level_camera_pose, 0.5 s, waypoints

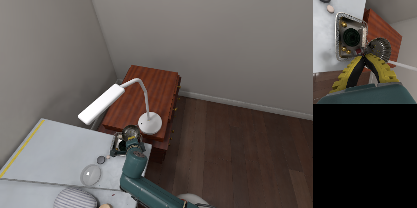R -118 696 229, -20 78 59, -25 -62 74, 1. Base. Camera 818, 0 84 55, 100 0 0
R470674307480578559475438574001 B500500500

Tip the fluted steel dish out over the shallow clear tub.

R470674307480578559475438574000 B500497500
